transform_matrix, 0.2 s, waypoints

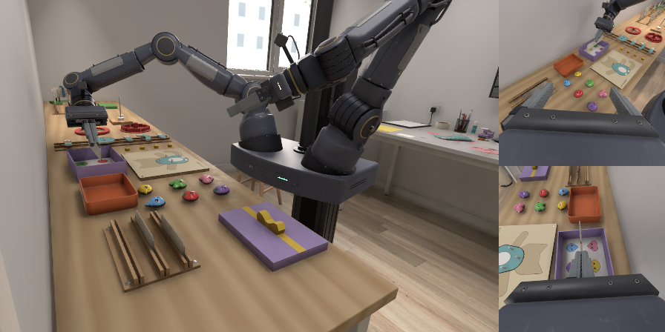R 565 -373 869, 12 73 -67, 99 -15 0, 1. L 392 76 1022, 45 -72 -53, -87 -49 -6, 110. Base. Camera 869 554 1115, -70 -64 -32, -69 72 7
right matrix: 0.100 0.988 0.118 0.565 0.660 -0.155 0.735 -0.373 0.744 0.005 -0.668 0.869; gripper: 0.001
left matrix: 0.216 -0.867 0.449 0.392 -0.485 -0.495 -0.721 0.076 0.847 -0.062 -0.528 1.022; gripper: 0.110
base: 0.000 0.000 0.000

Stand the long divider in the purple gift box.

right matrix: 0.100 0.988 0.118 0.565 0.660 -0.155 0.735 -0.372 0.744 0.005 -0.668 0.868; gripper: 0.000
left matrix: 0.215 -0.867 0.450 0.392 -0.485 -0.495 -0.721 0.076 0.848 -0.063 -0.527 1.021
base: 0.001 0.000 0.000
